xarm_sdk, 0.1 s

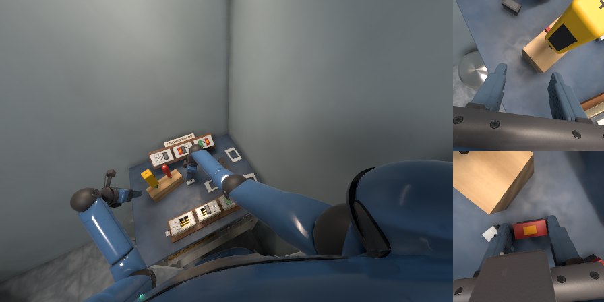R 629 63 41, 7 34 -94, 98 -22 0, 52. L 512 316 178, 46 -19 -87, -39 -92 0, 58. Base. Camera 104 -21 850, 60 -18 -78, -28 -96 0
right.set_servo_cartesian([629.3, 63.1, 40.5, -179.9, -20.3, 77.3])
right.set_gripper_position(468)
left.set_servo_cartesian([511.8, 316.3, 177.8, 179.9, -29.7, -22.8])
left.set_gripper_position(522)
base.move(0.0, 0.0, 0.0)

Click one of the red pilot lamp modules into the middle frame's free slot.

right.set_servo_cartesian([629.6, 63.1, 34.2, -180.0, -20.4, 77.3])
left.set_servo_cartesian([511.6, 316.2, 177.8, 179.9, -29.7, -22.8])
base.move(0.1, -0.1, 0.0)
